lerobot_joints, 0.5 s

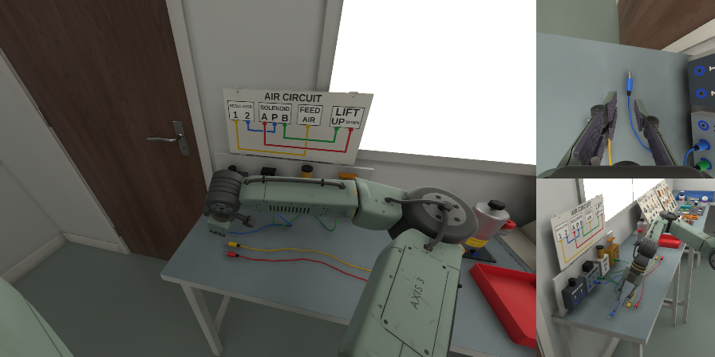R joints 18 103 -79 130 82 -73 10, 518 373 67, 25 42 -87, 90 22 37, 26. Torso joints 568. Base. Camera 233 44 517, 72 41 -55, 50 -87 0
{"j1.pos": 17.7, "j2.pos": 102.7, "j3.pos": -79.3, "j4.pos": 130.3, "j5.pos": 81.7, "j6.pos": -73.3, "j7.pos": 9.7, "grip.pos": 22, "t1.pos": 568.4, "forward.pos": 0.0, "left.pos": 0.0, "turn_left.pos": 0.0}

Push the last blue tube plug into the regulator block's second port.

{"j1.pos": 8.0, "j2.pos": 103.0, "j3.pos": -82.3, "j4.pos": 113.3, "j5.pos": 95.5, "j6.pos": -81.2, "j7.pos": 2.8, "grip.pos": 22, "t1.pos": 568.4, "forward.pos": 0.0, "left.pos": 0.0, "turn_left.pos": 0.0}
